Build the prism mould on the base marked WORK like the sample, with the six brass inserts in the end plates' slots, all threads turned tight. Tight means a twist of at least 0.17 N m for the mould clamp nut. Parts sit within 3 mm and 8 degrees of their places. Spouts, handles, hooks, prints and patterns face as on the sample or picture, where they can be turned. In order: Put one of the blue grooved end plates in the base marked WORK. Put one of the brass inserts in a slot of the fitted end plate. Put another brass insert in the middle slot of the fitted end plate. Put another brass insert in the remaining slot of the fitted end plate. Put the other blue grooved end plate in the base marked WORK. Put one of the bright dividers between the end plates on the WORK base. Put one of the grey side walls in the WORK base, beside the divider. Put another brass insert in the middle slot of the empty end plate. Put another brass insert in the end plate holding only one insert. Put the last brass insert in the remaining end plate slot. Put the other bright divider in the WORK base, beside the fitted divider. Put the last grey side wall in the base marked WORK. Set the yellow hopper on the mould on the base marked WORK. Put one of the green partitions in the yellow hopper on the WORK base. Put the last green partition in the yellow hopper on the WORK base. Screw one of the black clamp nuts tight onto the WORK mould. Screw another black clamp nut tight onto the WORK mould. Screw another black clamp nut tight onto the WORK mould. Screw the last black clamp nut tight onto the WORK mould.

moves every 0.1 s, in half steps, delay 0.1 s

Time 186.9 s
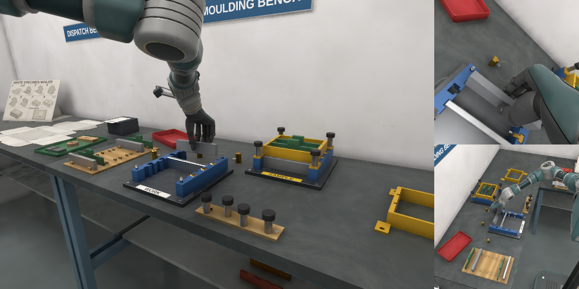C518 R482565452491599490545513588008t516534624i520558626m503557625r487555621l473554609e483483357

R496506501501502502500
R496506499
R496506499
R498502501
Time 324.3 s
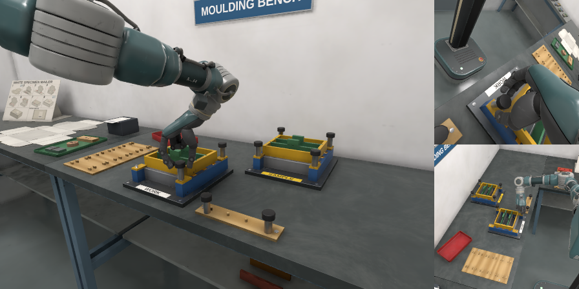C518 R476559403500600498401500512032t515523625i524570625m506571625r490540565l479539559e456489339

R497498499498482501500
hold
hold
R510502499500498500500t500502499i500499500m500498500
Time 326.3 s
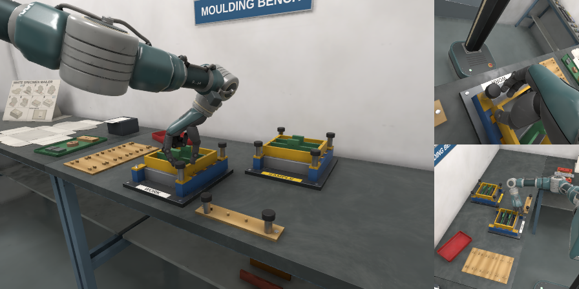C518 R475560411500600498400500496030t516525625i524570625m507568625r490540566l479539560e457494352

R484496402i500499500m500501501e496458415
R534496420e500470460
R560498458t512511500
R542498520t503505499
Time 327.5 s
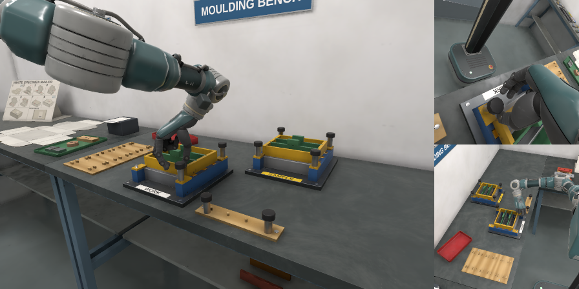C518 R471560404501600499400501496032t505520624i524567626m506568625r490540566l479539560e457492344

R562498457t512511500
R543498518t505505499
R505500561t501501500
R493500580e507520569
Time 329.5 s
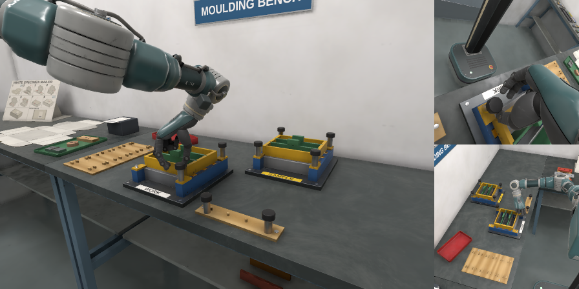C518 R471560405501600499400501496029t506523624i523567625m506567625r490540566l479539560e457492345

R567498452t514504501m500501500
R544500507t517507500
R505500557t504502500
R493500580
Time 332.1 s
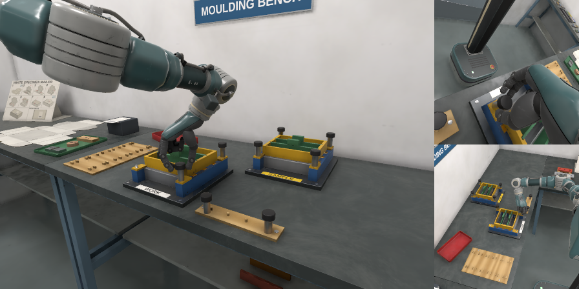C518 R475560402500600498400500497028t515525624i524569625m506568626r490540566l479539560e457492344

hold
Rt500502500i500495500m500494500
Rt500499500i500495500m501500500
Ri500495500
R497500499500502500500t500502499i500499500m500498499
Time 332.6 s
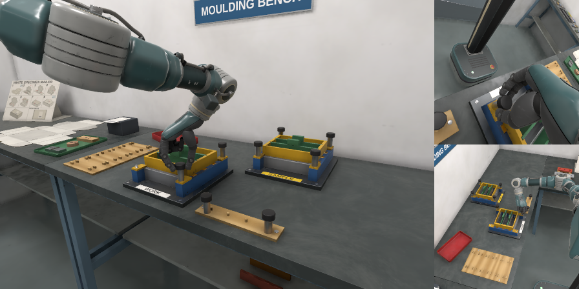C518 R475560402500600498400500497023t515526625i524563626m506565626r490540566l479539560e457492344

R497500499500512500500t501518496i498494498m499490497r500500499l500500499
R497498499500524500500t503530490i497488495m499485494r500500497l501500497
R497498499500536500500t503531489i498487495m499485494
R496498501500542500500t504531487i498486494m499483492r500500497l501501497
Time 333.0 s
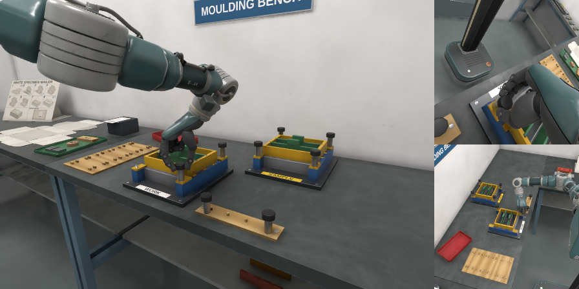C518 R475560402500600498400500508019t514528624i523561625m506564626r490540564l479539558e456492342

R498498501500546500500t507535485i498485494m499481491r500500497l501500497
R498498501502546499500t509538482i497484493m499479489r500500497
R496498501500500500500t511539481i496484493m499477488r500500497l500500498
Rt513538481r500500497l500500498
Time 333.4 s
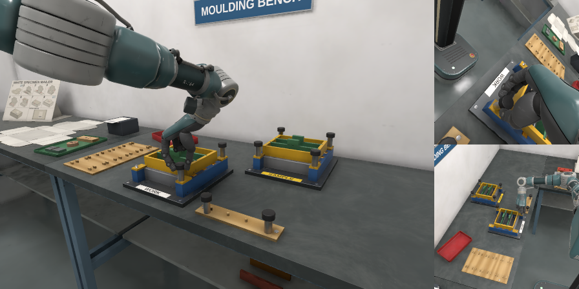C518 R475560402500600498407500537017t508530623i525559624m506566626r491540561l480539555e455489335

Rt514539481l500500498
R496498501
Ri497483493m498477489r499501498l500501499
hold
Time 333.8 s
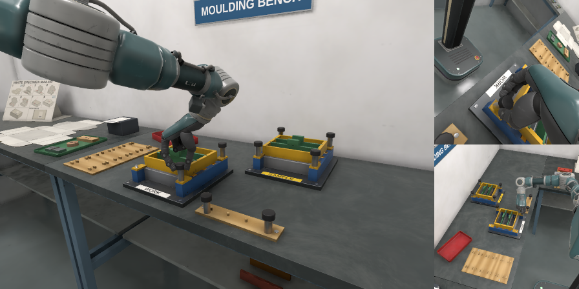C518 R475560402499600498404500528018t511529624i523560624m507565625r491540558l479539553e456490337

R498498501500510500500
R497498503500524500500t514539481i498483493r500501499l500501499
R497498503501532497500
R499498503501536497500
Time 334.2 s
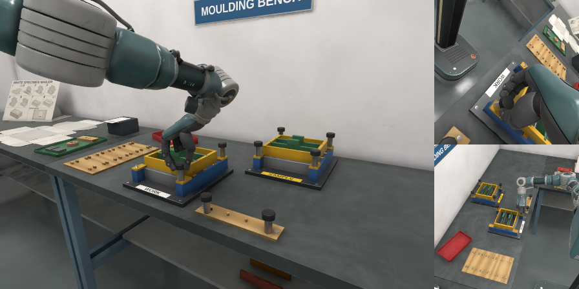C518 R475560402499600497407500538017t510530624i523559624m503564625r490541557l478541552e455489335

R499498503500528500500t515539480r500502499l500501499
hold
hold
R498498501500500500500
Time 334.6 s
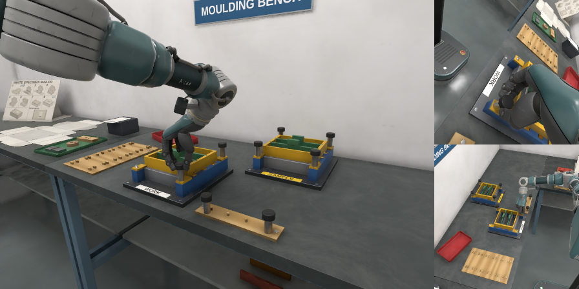C518 R475560402499600497414500550017t510530623i524560624m502564625r490543556l478542551e455487332

Rt516538481i496482492
hold
hold
hold
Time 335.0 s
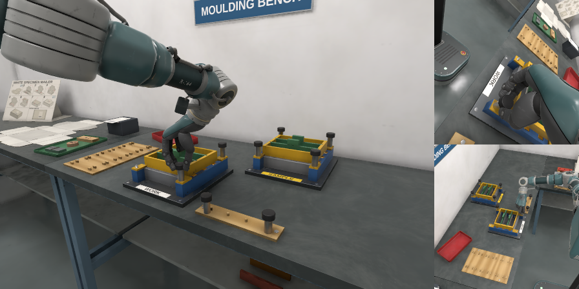C518 R475560402499600497413500550017t511530623i524560624m502564625r490543556l478542550e455487332

R497498499500500500500
hold
Rt516539480
hold
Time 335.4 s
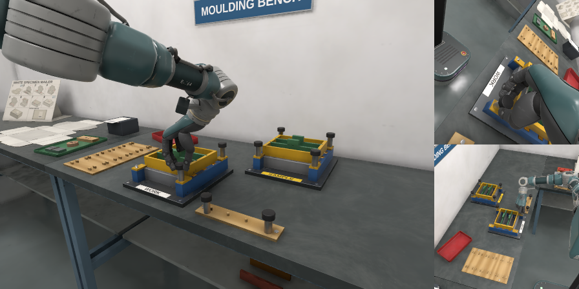C518 R475560402498600497413500549017t511530624i524560624m502564625r490543556l478542550e455488332

Rt511527490i497487495m503484493
R497498499501504497500t502507499i499497499m501496499
R497498499501506497500t500499500i500501500m499500500
Rt500499500i500501500m499501500
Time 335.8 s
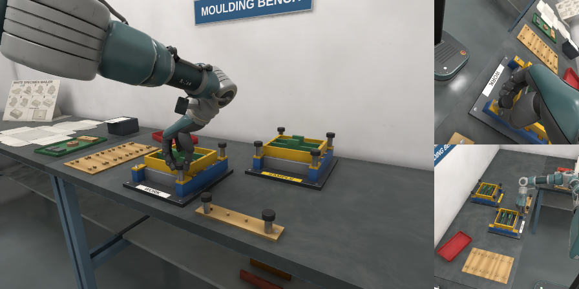C518 R475560402499600498413500550019t511529624i524561625m503565626r490543556l478542550e455487332

R498498501t501499500i500502500m499501500
R498498501500502500500t501498500i500502500m500502500
Rt501493500i500507500m500506499r500499502l500499501
Rt502491500i500512500m502510499r500497503l501498505
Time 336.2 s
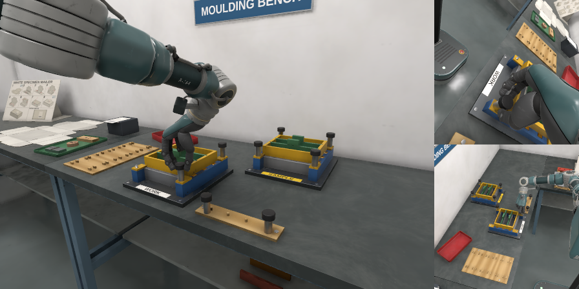C518 R475560402499600498414500552024t511527624i524564625m502568626r490543556l478542550e455487331

Rt503494500i499510500m503507499r500498506l500499504
Ri499505500m503502500r500499504l501499506
hold
Rm501498500r500500502l501499504
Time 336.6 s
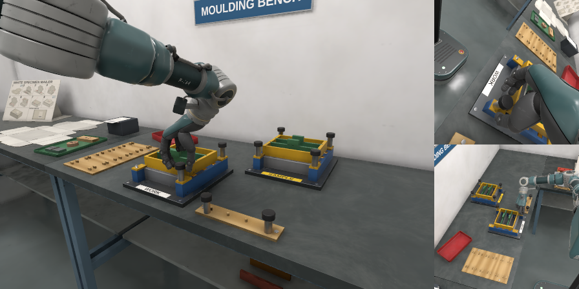C518 R475560402499600498414500552040t514520624i523574625m505575625r490540561l479540557e455487331

Rm501499500r500500502l500500502
R498496501r500500502l500500501
R498490501r500500502l500500501
R496476499r500500502
R499464496500498500500r500500502
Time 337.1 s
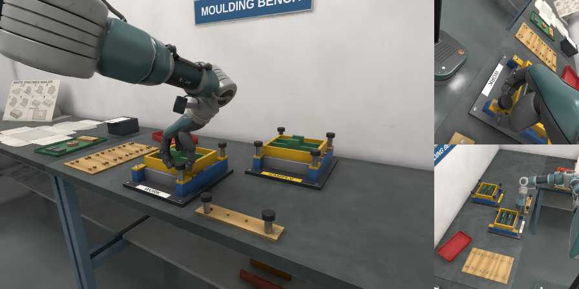C518 R475559402499600498414500552040t514519624i523574625m506574625r490540564l479540559e455486331

R505456490499494498500
R514458479499486498500
R532470461500474500500
R548490445500464500500
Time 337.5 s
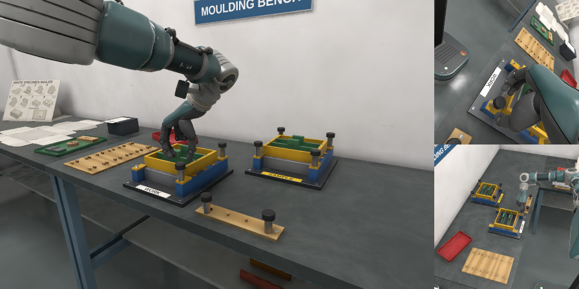C518 R477551400500600497412501547040t514519624i523574625m506574625r490540566l479539560e455483329

R553520442500460500500
R547546443500462500500
R538564453499466498500
R528566464499474498500
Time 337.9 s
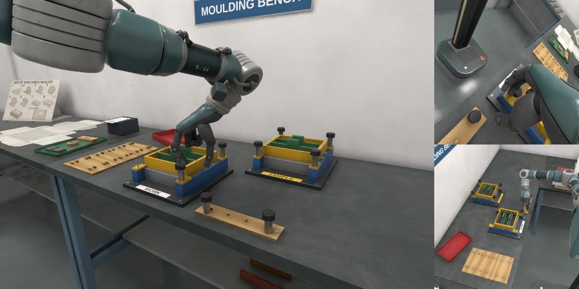C518 R488554388500600498403500523040t514519624i523574625m506574625r490540566l479539560e456486334

R514556479499486498500
R505538490499494498500
R499518496
hold
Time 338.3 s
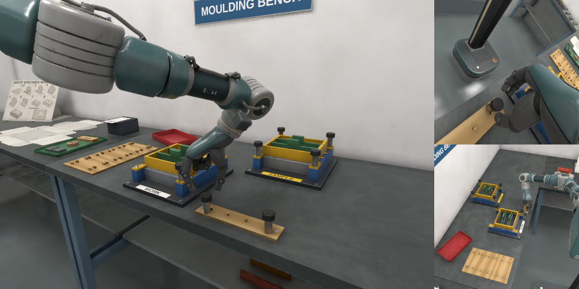C518 R492566383500600499401500510040t514519624i523574625m506574625r490540566l479539560e456492340

hold
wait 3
R497498503
hold
hold
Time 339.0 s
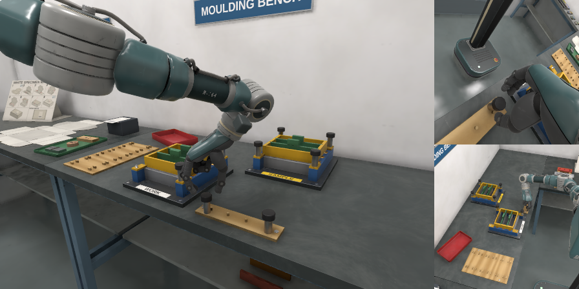C518 R492567383501600498401501510040t514519624i523574625m506574625r490540566l479539560e456493341

hold
R496506499499500503500t501503500i500497500m500497500
R493516498499500504500t501504500i500496500m500495500
R494526500t500504500
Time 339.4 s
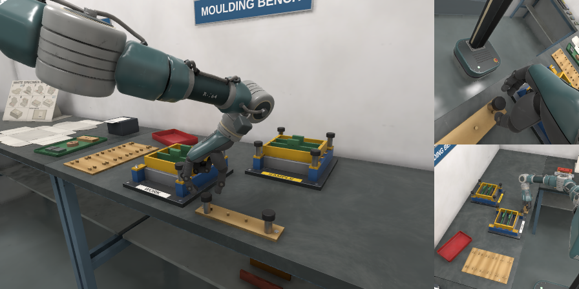C518 R492568384499600498401500510037t515521624i523573625m506572625r490540566l479539560e456493342

R495528497t500504500i500496500m500495500
R496518499i500496500m500495500
Rt500503500m500495500
Rt500503500i500496500m500495500
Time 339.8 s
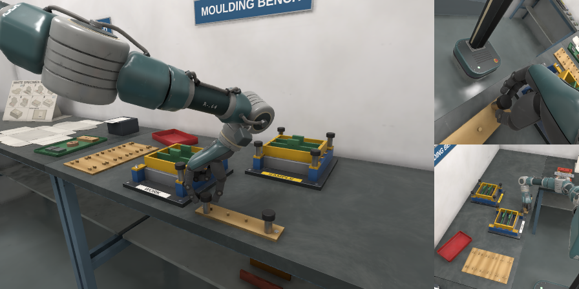C518 R492573383498600498401499510026t515525624i523567625m506565625r490540566l479539560e455496344

Rt500503500i500496500m500495500
Rt500499500m501500500
Ri500496500m500501500
Ri500496500
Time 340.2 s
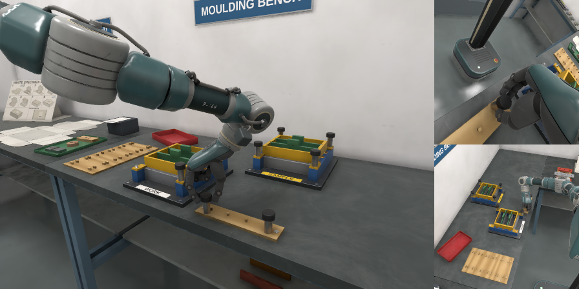C518 R492572383498600498401499510024t515525624i523564625m507564626r490540566l479539560e455496344

R497496499t500506499i500499500m499496499
R497480499t501514497i499497499m500493498r500500498l500500498
R494458500500498500500t502517496i499496498m500492497r500500497l501500497
R482432510500492500500t501514497i499494498
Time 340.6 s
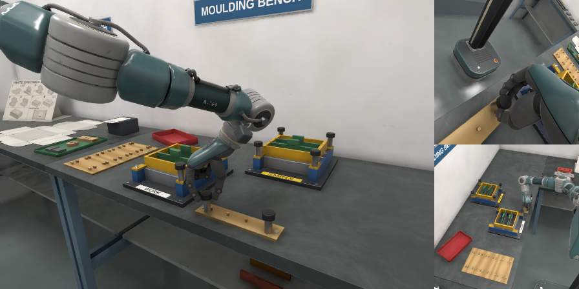C518 R492570384498600498400499510021t515527624i523564625m506563625r490540565l479539559e455495344

R469414520500484500500t501515497i499493498m499492497r500500497l501501497e509462476
R456404533500476500500t501516496i499492498m499491497r500500497e509460482
R445402540500470500500t501518495i499491497m500490496l500500498
R435416552500464500500t501519494i499490497m500490496r500500497l500500498
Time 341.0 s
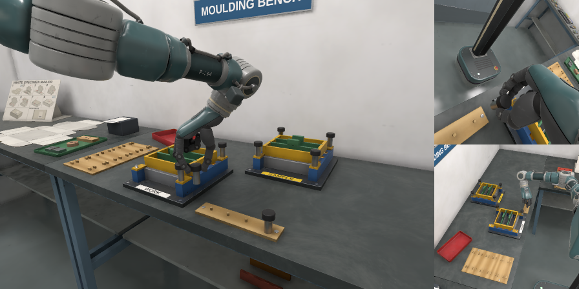C518 R485552389499600498400499496020t515528624i523564625m506562625r491540561l479540555e457488338

R426438559501458502500l500500498
R416468566501452502500r500501497l500501498e511500541
R408492573500448500500e515492554
R404506574500446500500e515494567
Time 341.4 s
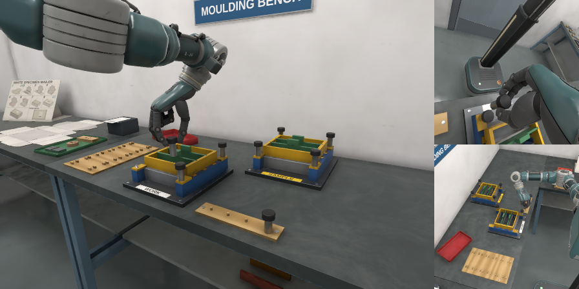C518 R470542402500600498406499465020t515528624i524563625m506562625r491541558l479541553e458486342

R402514577501444502500r499501499l500501498e511500582
R402520577501446502500e509492589
R406524574500448500500e505488597
R420530561500454500500r500501499e496500589
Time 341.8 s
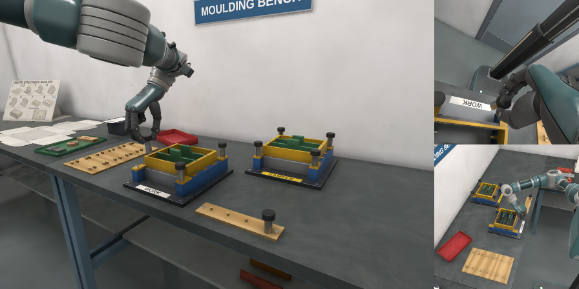C518 R450545418500600498428498431020t515528624i524563625m506562625r490542557l478542551e461485359

R437538545500464500500t501516495i498492497m500491496e491508572
R464540524500480500500t501518495i498491497r500501499e492506547
R484536509t501516495i499492497e495504523
R496522501t501518494i499491497
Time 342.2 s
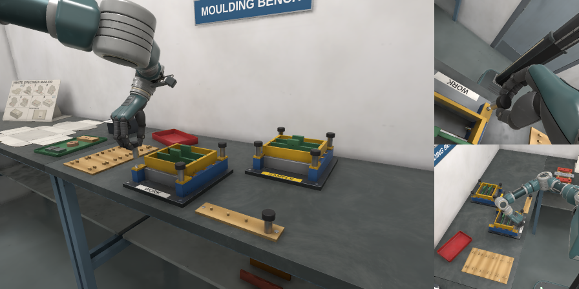C518 R440553427501600497445498417020t515527624i523563625m506562625r490543556l478542551e460485375

Rt501513496i499494498m499493497
R497498499
hold
R497498499501500502500t501514497
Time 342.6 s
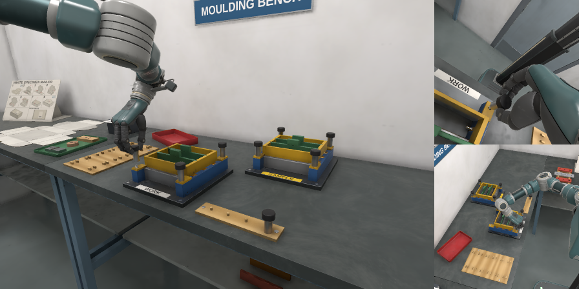C518 R440555427500600497444498417020t515527624i523563625m506562625r490543556l478542551e460485375

R497502499501500504500
R500506500500500506500
R500508500500500506500
R498508501500500506500
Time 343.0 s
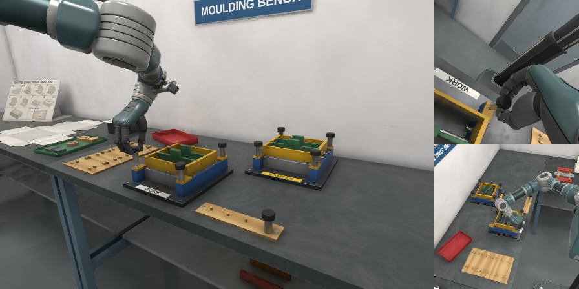C518 R440557427496600498445496417020t515527624i523563625m506562625r490543556l478542551e459486375

R497508499
R497508499501500502500
R497508499
R496508499500502500500
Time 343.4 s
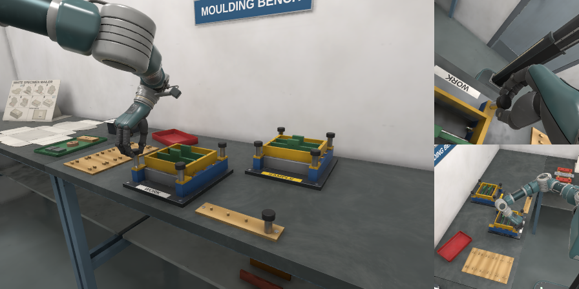C518 R440558427494600498445495417020t515527624i523563625m506562625r490543556l478542551e459487375

R496504499499520498500
R497502499497544497500
R499500498497566497500
R497500499497580497500t502514496i499493498
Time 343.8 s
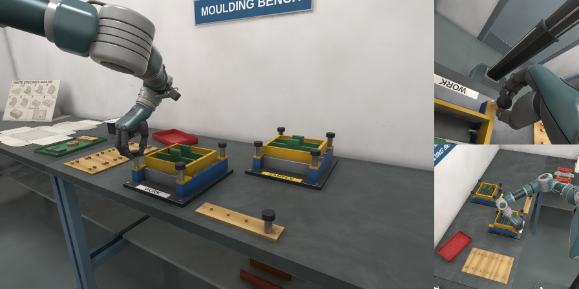C518 R440559427495600498428495430020t514527624i523563625m506562625r490543556l478542551e459488373

R497500499497588497500t502516496i499492498m500491497e508492439
R497500499497588497500t502518494i499491497m500490496
R497500499497588499500t502519494
R497500497499586498500
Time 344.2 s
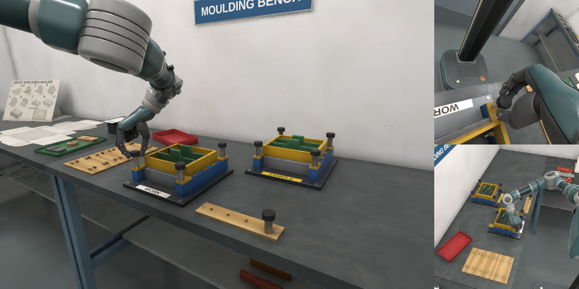C518 R439560427497600498401497485020t514528624i524563625m506562625r490543556l478542551e460487362

R497500497499576498500
R497500499499560498500
R497500499499534498500
hold
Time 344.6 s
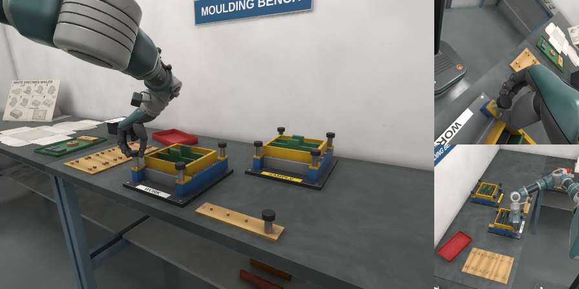C518 R439560427498600498406498534020t514528624i524563625m506562625r490543556l478542551e460485348

Rt504519495
Rt504516496i498492498m500491497
Rt502510498i499495499m500494498
Rt500503499i500498499m500498499
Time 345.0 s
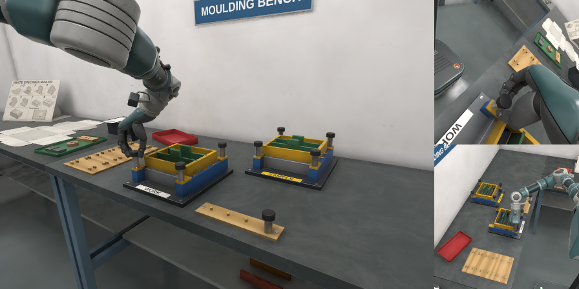C518 R439560427498600499407499535020t515527624i524563625m506562625r490543556l478542551e460484347

Rt499500500i501500500m500501500
Rt499499500i500501500m500501500
Rt500499500i500502500m500502500
Rt500498500i500502500m500502500
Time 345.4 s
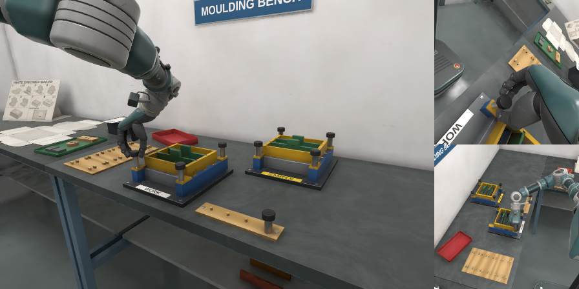C518 R439560427498600499407499535023t514526624i524565625m506564625r490543556l478542551e460484347

Rt500496500i500504500m500504500
Rt500497500i500503500m500504500
Rt500499500
Ri500501500m500503500r500500503l500499503
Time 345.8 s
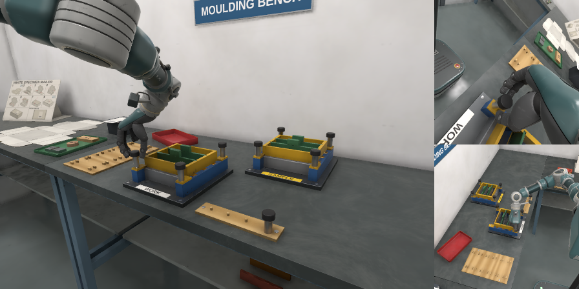C518 R439560427498600498407499535031t514523624i524568625m506568625r490543556l478542551e460484347

Rt501501500i500501500r500499503
Ri500501500r500498507l501498506
R497498499500496500500t501500500i500501500r500499504l500499504
R497496499499478498500l500500503e503498518
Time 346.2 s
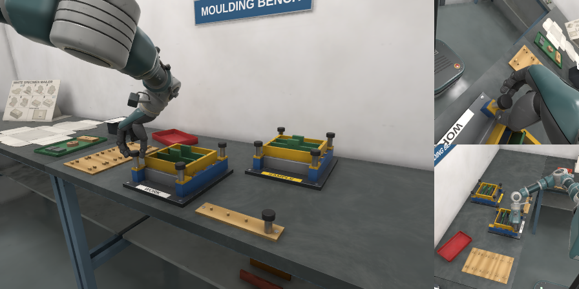C518 R439560427498600498406499535031t515523624i524569625m506571625r490541561l479540555e460484347

R498494501501456497500r500500502l500500502
R496494501501436497500
R497498499499422498500r500500502
R497498499497416499500r500500502l500500501e500510573
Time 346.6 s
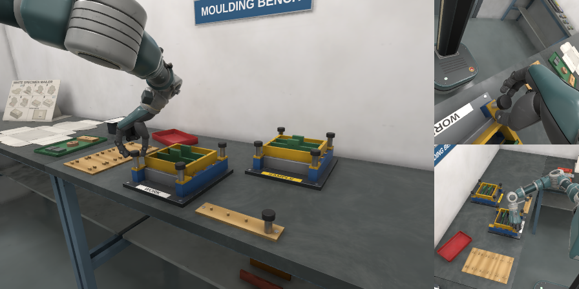C518 R439559427500600499400500500032t515523624i524570625m506571625r490541564l478540558e461485353

R498498501497416499500
R498498501500428500500
R497500499500444500500r500499501
R497498499498470501500l501499501
